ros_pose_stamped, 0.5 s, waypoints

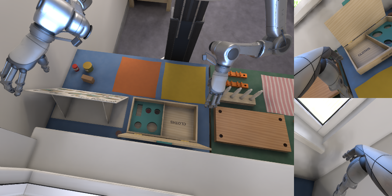R 712 -542 452, 23 -37 -90, 89 -30 35, 104, tips 9 -10 133, 25 112 135, 6 113 135, -11 113 131. L 517 123 153, 0 0 -100, -100 0 0, 104, tips 9 10 133, 25 -112 135, 6 -113 135, -11 -113 131. Base. Camera 935 -135 926, -41 -6 -91, -15 99 1
right_pose: {position: {x: 0.7115, y: -0.5424, z: 0.4520}, orientation: {x: 0.807, y: 0.547, z: -0.009, w: 0.223}}
right_gripper: {position: 0.1037}
right_thumb: {thumb_x: 0.0088, thumb_y: -0.0100, thumb_z: 0.1331}
right_index: {index_x: 0.0249, index_y: 0.1123, index_z: 0.1349}
right_middle: {middle_x: 0.0065, middle_y: 0.1127, middle_z: 0.1353}
right_ring: {ring_x: -0.0114, ring_y: 0.1131, ring_z: 0.1313}
left_pose: {position: {x: 0.5175, y: 0.1227, z: 0.1528}, orientation: {x: 0.709, y: -0.705, z: -0.002, w: 0.001}}
left_gripper: {position: 0.1037}
left_thumb: {thumb_x: 0.0088, thumb_y: 0.0100, thumb_z: 0.1331}
left_index: {index_x: 0.0249, index_y: -0.1124, index_z: 0.1349}
left_middle: {middle_x: 0.0065, middle_y: -0.1126, middle_z: 0.1353}
left_ring: {ring_x: -0.0114, ring_y: -0.1132, ring_z: 0.1313}
base: {forward: 0.0000, left: 0.0000, turn_left: 0.000}

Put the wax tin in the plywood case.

right_pose: {position: {x: 0.7014, y: -0.4770, z: 0.4218}, orientation: {x: 0.912, y: 0.411, z: -0.001, w: 0.000}}
right_thumb: {thumb_x: 0.0088, thumb_y: -0.0099, thumb_z: 0.1331}
right_index: {index_x: 0.0249, index_y: 0.1122, index_z: 0.1349}
right_middle: {middle_x: 0.0065, middle_y: 0.1127, middle_z: 0.1354}
right_ring: {ring_x: -0.0114, ring_y: 0.1130, ring_z: 0.1314}
left_pose: {position: {x: 0.5173, y: 0.1226, z: 0.1528}, orientation: {x: 0.709, y: -0.706, z: -0.002, w: 0.001}}
left_thumb: {thumb_x: 0.0088, thumb_y: 0.0099, thumb_z: 0.1331}
base: {forward: 0.0000, left: -0.0001, turn_left: 0.000}
